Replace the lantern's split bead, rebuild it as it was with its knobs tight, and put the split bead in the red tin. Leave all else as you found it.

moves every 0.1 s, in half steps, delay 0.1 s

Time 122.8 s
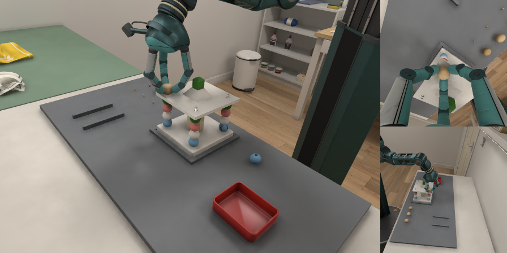C534 R489568395500600500567500574022t500481652i516509652m483510652e559517440

R502500501501392498500
R502500501498382499500t500511495m514492493
R502500501498382499500t500512494i485491491m515491491
R502500501500382500500t500514494i483490490m517490490
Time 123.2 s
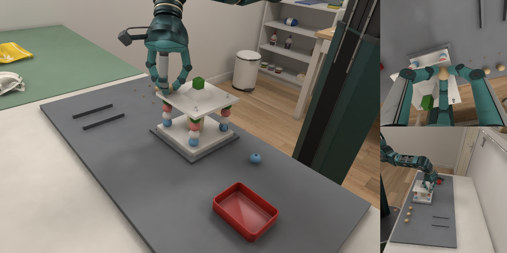C534 R489568395500600500499500600020t500481651i515509651m484509651e551514440

R500500500501382498500m518490490
R500500500501384498500t500513494m517490491
R502498501501400498500t500506497i492495496m508495496
R501498503500426500500t500499500i501500500m501500500
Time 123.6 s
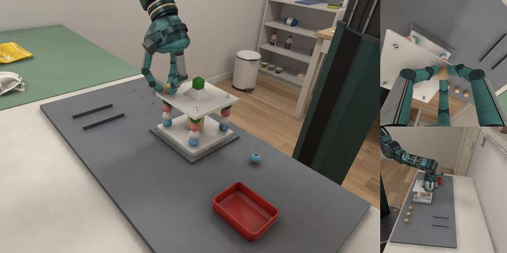C534 R489568395500600501425499567020t500481651i515509651m484509651e537504434

R501500503500470500500t500499500m499500500
R502500501500514500500t500498500i501501500m499501500
R499500502500558500500t500498500i501501500m498501500
R499500502500592500500t500497500i502501500m497501500
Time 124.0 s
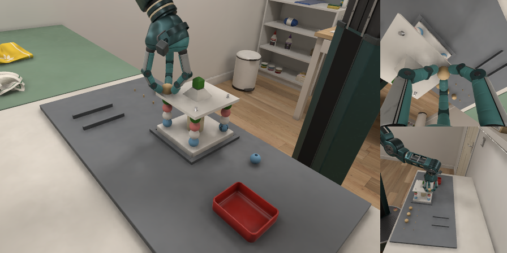C534 R489568395500600501418499557025t500479652i518510652m482510652e534499431

R500500500500610500500t500497500i503502500
R501500498500616500500m498501500
R502500501499616502500t500498500i503502500m498501500
R502500501499618502500t500499501i501500501m499500501
